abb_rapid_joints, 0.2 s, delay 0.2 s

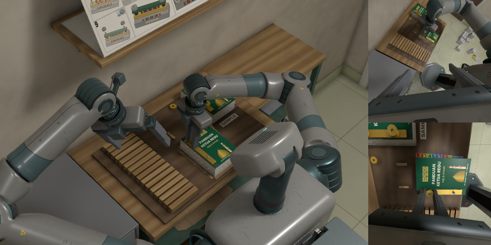R joints 69 44 -68 117 -101 103 163, 537 -218 84, 0 0 -100, -100 8 0, 22. L joints 108 42 -65 121 126 -86 41, 416 86 419, -4 -45 -89, -74 -59 33, 128. Torso joints 731. Base. Camera -319 631 1512, 49 -46 -74, -65 -76 5
T_ROB_R: MoveAbsJ [68.8,43.6,-68.4,116.5,-101.1,102.6,163.2], vmax, fine, tool0;
T_ROB_R: g_MoveTo 22.4;
T_ROB_L: MoveAbsJ [108.2,42.1,-65.0,121.1,125.6,-86.1,41.1], vmax, fine, tool0;
T_ROB_L: g_MoveTo 128.0;
Set_torso [731.1];
Set_base [0.0,0.0,0.0];

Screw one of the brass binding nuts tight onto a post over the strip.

T_ROB_R: MoveAbsJ [68.9,43.6,-68.2,116.5,-100.9,102.8,164.3], vmax, fine, tool0;
T_ROB_R: g_MoveTo 37.4;
